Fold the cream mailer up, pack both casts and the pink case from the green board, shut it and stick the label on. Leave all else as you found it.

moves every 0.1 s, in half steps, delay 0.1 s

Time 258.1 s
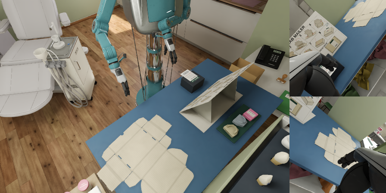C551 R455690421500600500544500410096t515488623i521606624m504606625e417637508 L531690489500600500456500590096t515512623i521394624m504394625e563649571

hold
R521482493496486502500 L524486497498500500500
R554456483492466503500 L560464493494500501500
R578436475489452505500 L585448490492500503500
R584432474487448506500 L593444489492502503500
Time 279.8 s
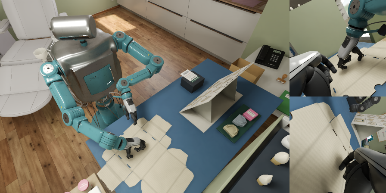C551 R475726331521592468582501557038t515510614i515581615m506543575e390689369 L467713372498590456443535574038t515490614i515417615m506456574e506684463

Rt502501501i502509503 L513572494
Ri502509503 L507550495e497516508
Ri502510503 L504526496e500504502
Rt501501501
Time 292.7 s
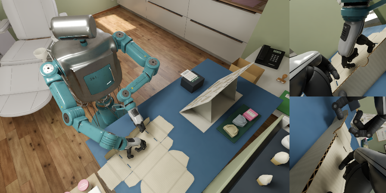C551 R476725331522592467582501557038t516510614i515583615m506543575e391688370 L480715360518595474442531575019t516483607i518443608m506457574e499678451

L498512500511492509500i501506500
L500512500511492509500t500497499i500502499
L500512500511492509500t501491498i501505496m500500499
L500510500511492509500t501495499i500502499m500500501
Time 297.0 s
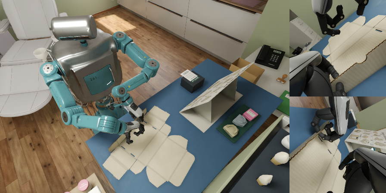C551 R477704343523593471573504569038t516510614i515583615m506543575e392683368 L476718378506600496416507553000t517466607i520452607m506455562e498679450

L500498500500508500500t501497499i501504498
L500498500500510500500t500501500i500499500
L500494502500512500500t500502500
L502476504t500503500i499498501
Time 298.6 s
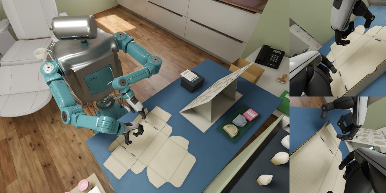C551 R475704342522593470575504566038t516510614i515583615m506543575e391683369 L477706378505600496423507563039t513490616i515417615m506456574e504673450

hold
hold
hold
hold
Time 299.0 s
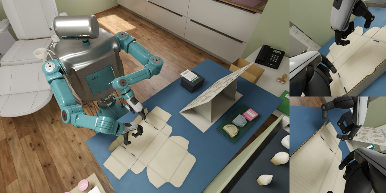C551 R474704342521593470576504565038t516510614i515583615m506543575e391683370 L477706378505600496423507564038t515489614i515417615m506456574e504673449

hold
hold
hold
Re489488489
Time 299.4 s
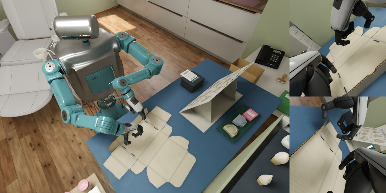C551 R474704342521593470576504565038t516510614i515583615m506543575e391683370 L477706378505600496423507564038t515489614i515417615m506456574e504673449

Re480478480
Re475470477
Re477470479
Re480468480
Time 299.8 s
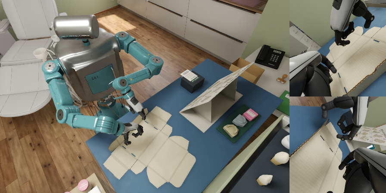C551 R474704342521593470576504565038t516510614i515583615m506543575e387677366 L477706378505600496423507564038t515489614i515417615m506456574e504673449

Re482466482
Re482464486
Re484462488
Re489466489
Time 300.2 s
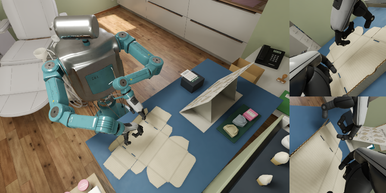C551 R474704342521593470576504565038t516510614i515583615m506543575e383669362 L477706378505600496423507564038t515489614i515417615m506456574e504673449

hold
hold
hold
hold
hold
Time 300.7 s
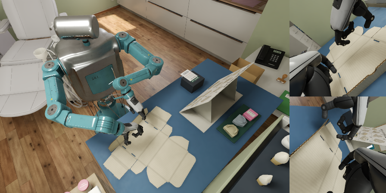C551 R474704342521593470576504565038t516510614i515583615m506543575e382667362 L477706378505600496423507564038t515489614i515417615m506456574e504673449

R522502518500504500500 L520498496495520495500
R538504532500506498500 L539496493491538491500
R533502526 L550494494491548489500
L549494492491548489500
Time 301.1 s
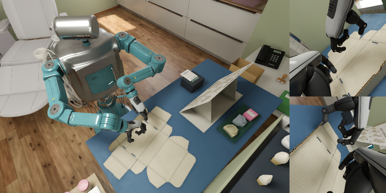C551 R480704346521593470577503564038t516510614i515583615m506543575e386668363 L484705377509599490440514578038t515489614i515417615m506456574e511673457

R500500500 L547494490489548489500
L547496492489548489500e540494568
L550496494489548489500
L549496492489548489500
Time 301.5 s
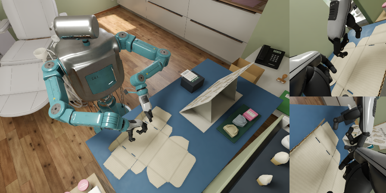C551 R480704346521593469577503563038t516510614i515583615m506543575e386668363 L494704374512597478472524593038t515489614i515417615m506456574e519672470

L549498490491548489500
L549496490491548489500
L549496492489548489500
L549496492489548489500
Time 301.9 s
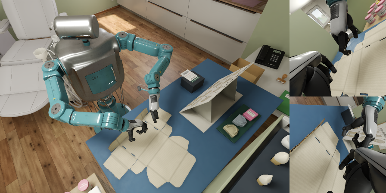C551 R480704346521593470577503563038t516510614i515583615m506543575e386668363 L504703372510594468507531595038t515489614i515417615m506456574e523670480

L549494492489546489500
L547494490491544489500
L547496490491544489500
L545494491491546489500
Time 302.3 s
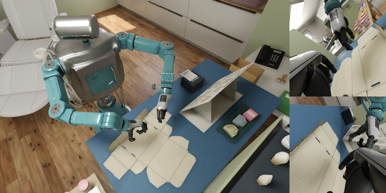C551 R480704346521593469577503563038t516510614i515583615m506543575e386668363 L514702370506591459539536585038t515489614i515417615m506456574e523669481

L532496494491534493500
L512498497494516497500
L502500500498504498500
hold
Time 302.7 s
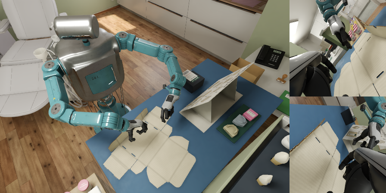C551 R480704346521593469577503563038t516510614i515583615m506543575e386668363 L518701369502589454553538576038t515489614i515417615m506456574e522673478

hold
R502526500
R502562502
R502584502
R502586502e501536508
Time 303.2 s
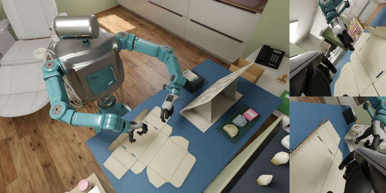C551 R480713346521593470577503563038t516510614i515583615m506543575e386673364 L518701369502589454553538576038t515489614i515417615m506456574e522673478

R502570500
R500552500
R500530502
R500512500
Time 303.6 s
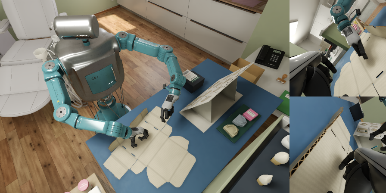C551 R481725346522593470577503563037t516510614i515582614m506543575e386678366 L518701369502589455553538576038t515489614i515417615m506456574e522672478

Ri500502501
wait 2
R498512500 L500500498
R500518500i501503502
R500524498
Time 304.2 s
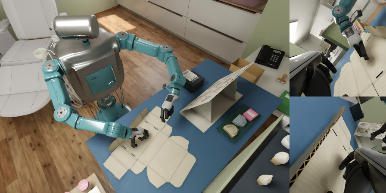C551 R481726347523593470577502563038t515510614i515582614m506543575e386678366 L518701369502589454553538576038t515489614i515417615m506456574e522673478

R498528498498500504500
R498532498t500500501
R498536498i501504503
R498538498
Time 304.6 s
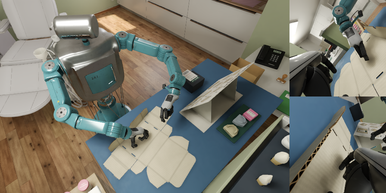C551 R481726347523592470577501563038t515510614i515582614m506543575e386678366 L518701369502589454553538576038t515489614i515417615m506456574e522673478

Ri501505503
hold
Ri502506503
Rt501501501i502507503
hold
L504504496
Rt501501502i502508504 L511532491
R498540498 L522572479502500500500
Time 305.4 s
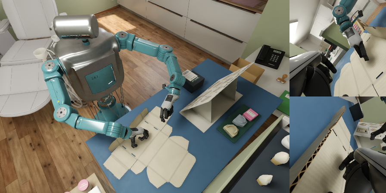C551 R481726347523592469578501563038t515510614i515582614m506543575e386679366 L518701369502589454553538576038t515489614i515417615m506456574e521674477

Rt501501502 L525594477e480538470
Ri502509503 L520592480
Ri503510503 L514572486
L507552493
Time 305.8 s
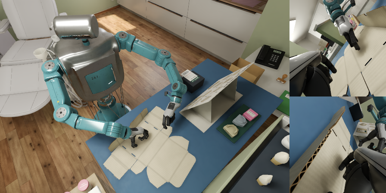C551 R481726347524592469578501563037t515510614i515582615m506543575e386679366 L521719366502589455553537576038t515489614i515417615m506456574e517682472

Ri503510503 L506530497
Rt501501501i503510503
Ri503511503 L504506496
Lt500501501
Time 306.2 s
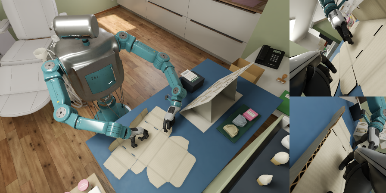C551 R481725347524592469578501563037t515511614i515582615m506543575e386679366 L522723366502589455553537576037t515489614i515417615m506456574e516683472

hold
hold
Ri502511503 L499506492t500502501
Ri502512502 L496504486
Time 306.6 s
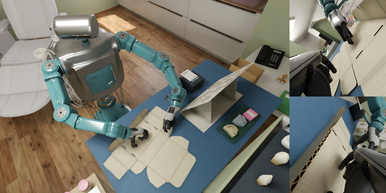C551 R480725347524592469578501563037t515511614i515582615m506543575e386679366 L521723365503589455553537576038t515489614i515417615m506456574e516683471

L494502483
Rt501500500 L494502485t500501500
L497504488
L499504490
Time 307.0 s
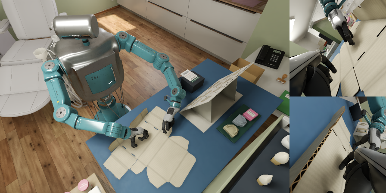C551 R480726346524592469578501563037t515511614i515583615m506543575e386679366 L520723364503589455553537577041t515492615i515417615m506456574e515683470

R500540500i502512503 L499496492t500498500
Rt501500501i502513503 L499488492
Rt501499501 L497478490t500496499
L494474487
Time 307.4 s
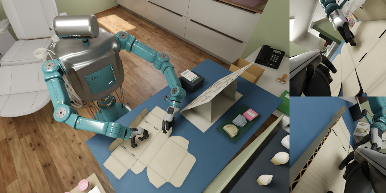C551 R480726346524592470578501563037t515511614i515583615m506543575e386679366 L520720363503589455553536577042t515493615i515417615m506456574e516682470

L492472485t500495498
L490474481t500494498
Ri502514503 L492484485
Lt500494499
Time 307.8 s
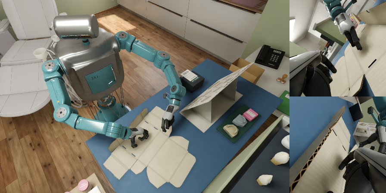C551 R480726346524592470578501563037t515511614i515583615m506543575e386679366 L519714362503589455553536577039t515490614i515417615m506456574e516679469

hold
hold
Ri502514503 L487496479498502502500t501498500i500503496
L478484470498502504500t501500500i501505493e494488481
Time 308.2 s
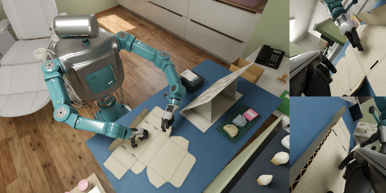C551 R480726346524592470578501563037t515511614i515583615m506543575e386679366 L518713361503589455553536577038t515490613i515417614m506456574e516678468

Ri502515503 L481486472e494488483
L492498487i501504496e497496494
L516516514498502502500i500504499e506510517
L535532536i500504500e512520537
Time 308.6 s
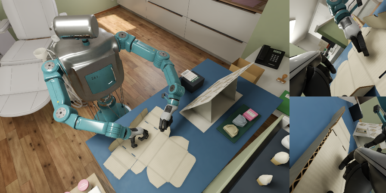C551 R480726346524592470577500563037t515511614i515583615m506543575e386679366 L517711360502589455554537576035t514490613i516423608m506456574e516676467

L539548540i501505500
L529554527i501505500
L506546501i501505500
Rt501498500i502515502 L489530477i501505500
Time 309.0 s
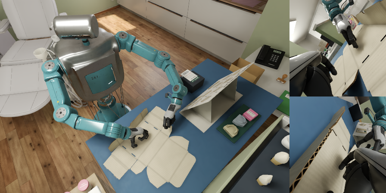C551 R480726346524592470577500563037t515511614i515583615m506543575e386679366 L521720366501589454553538575032t515489614i517429608m506456574e517682472

L478508464i501505500
L475490463i500505500
L476472465i500505500
L478468464i500505500
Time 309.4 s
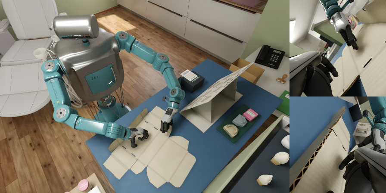C551 R480726346525592470577500563037t515511613i515583615m506543575e386679366 L516718359501589455554538575029t515490614i518435608m506456574e514681466

L475474461i501505500
L475486461i501505500
L485496476501500494500i501505500
L499504492501498490500i500505500e506486501
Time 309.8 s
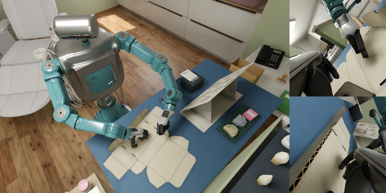C551 R480726346525592470577500563037t515511613i515583615m506543575e385679366 L511714352502589455554537576026t515490614i519441608m506456574e512678460

Ri502515503 L508508503501498488500i500505500
L508510503503498488500i500505500
L508512501503500488500
L508510503503500488500t500493498i501503498m500500499
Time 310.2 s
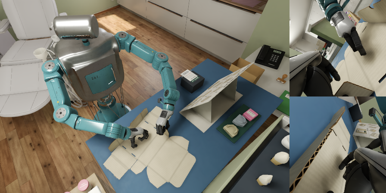C551 R480726346525592470577500564037t515511613i515583615m506543575e385679366 L512714353511589456556531576023t515490614i519447608m506456574e513676462

Ri502516502 L508512503503500488500t501486496i502507494m500500497
L508510503501500488500t501479494i502511491
L508510501501500488500t501482495i502510493m500500497
L508510501503498488500t502485492i502512495m500500497
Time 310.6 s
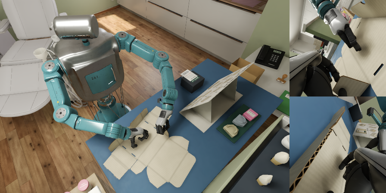C551 R480726346525592470577500563037t515511613i515583615m506543575e385679365 L513716355520588456559525577003t516473609i521456601m506456571e515675463

L508512501503498488500t502485490m500500497
L508514501503498490500t502484490m500500497
L508516501503500490500i503511492m500500497
R502542502i502516503 L508516501501500488500i503513490m500500497
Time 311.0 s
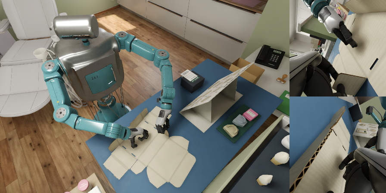C551 R480726346525592470577500563037t515511613i515584615m506543575e385679366 L515716356528586458560518578000t517468609i520454605m507456567e516672464

L510518501501500488500t501490491m500500497
L510520501503500490500m500500497
L508520499503500494500
Rt501498500
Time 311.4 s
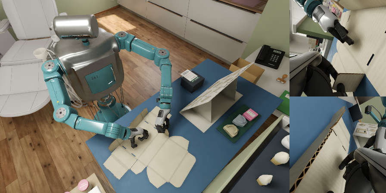C551 R480726346525592470577500563037t515511613i515583615m506543575e386679366 L515716357535584458561513578000t518468608i520454605m507456564e516671465

Lt500490492i503513489m500499499
hold
L506518499
L499514510504498500500e507490509
Rt500499500 L490510521
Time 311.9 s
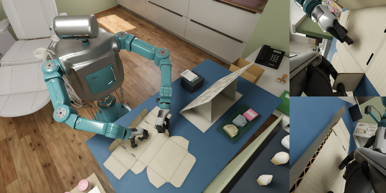C551 R480726346525592470577499563038t515510613i515583615m506543575e385679365 L516716357535584458561513578000t518468608i520454605m507455563e517670465

L479506525
L473506523t500491493i503514488
L469510524
Rt501500500 L467516526
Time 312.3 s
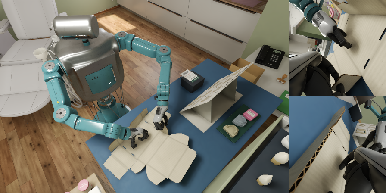C551 R480726346525592471577499564038t515510613i515583615m506543575e385679365 L512715362536584459561512578000t516468608i520454605m507455563e519668470

Rt500501500 L469520526
L471526524504498502500
L473530523
L476534521
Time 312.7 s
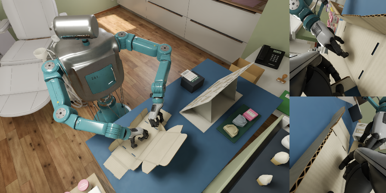C551 R480726346525592471577499564037t515511613i515584615m506543575e385679366 L505716367537584459560512579000t515468608i520454604m507455563e521669473

L480536516502498504500t503492494i504515487
L483534512501494506500
Rt501500500 L488528501497482512500
L491520489496472519500
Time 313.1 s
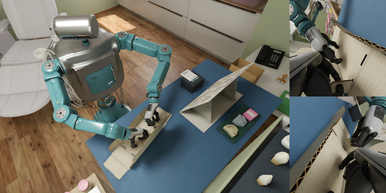C551 R480726346525592471577499564037t515511613i515584615m506543575e385679365 L500720370536584460558513581000t515468609i520454604m507455563e521674475

L492514483495468523500
L496514480495466523500
L498514480494464521500i504515485
L499514478494464521500
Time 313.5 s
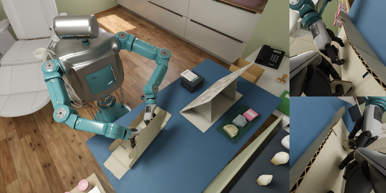C551 R480726346525592471577499564037t515511613i515584615m506543575e385679366 L498721367532588464535524590000t514468609i520454605m507455563e518681472

L501514478494464521500e480528480
L504512479496466519500
L504512485497478512500
hold
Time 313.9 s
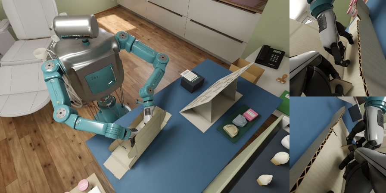C551 R480726346525592471577499563037t515511613i515584615m506543575e385679366 L497721364530590469510530595000t513468609i520454605m507455563e514685468

hold
Lt506492494i504516483
L506514497
L506518497
L506524497
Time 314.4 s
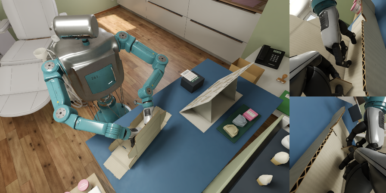C551 R480726346525592471577499564037t515511613i515584615m506543575e385679366 L497721363530590469508530595000t513468609i520454605m507455562e514685468

L506526497
L508528499
L508528499
Ri503515503 L508530497
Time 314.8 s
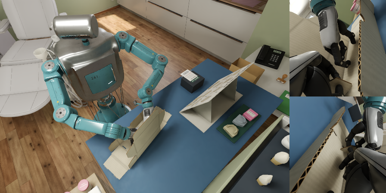C551 R480726346525592470577499563037t515511613i515584615m506543575e385679366 L497721363530590468508531595000t513468609i520454605m507454561e514686468

L508532497
Lt505488490i503513491
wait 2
R500528500 L510534497
R496512498
R496496498t500499501i503513502
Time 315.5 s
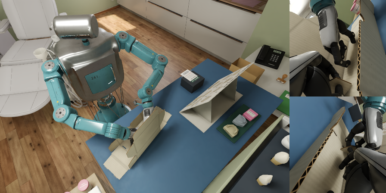C551 R479725346524592470577500563040t516511613i515589617m506543575e385679365 L497722363530590468508531595000t513468609i520454606m507454561e514686468

R493480495
R490454485498502504500i502500499 L510532499
R483438478504508502500i498490498
R479444476514520498500i498487498
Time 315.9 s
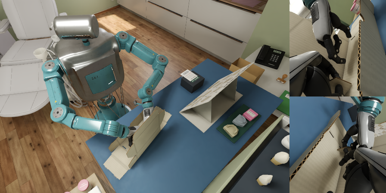C551 R477716344521593470579502562043t516510614i517594617m506543575e383675363 L497722363530590468508531595000t513468609i520454606m507454561e514686468

R473460477524534497500
R469472477532546496500i499495499e452494484
R465478478536552494500e444496483
R465482478537554494500e440498485
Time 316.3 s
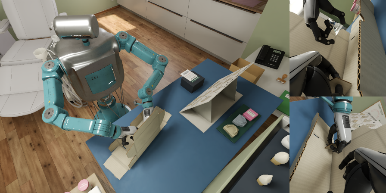C551 R470709341517597484593489534038t515510614i515584615m506543575e373673359 L497722363530590468508531595000t513468609i520454606m507454561e514686468

R465484480537554494500i500499500e442502489
R465484480537554492500e443500491
R463482480537554492500
R463482480539554493500
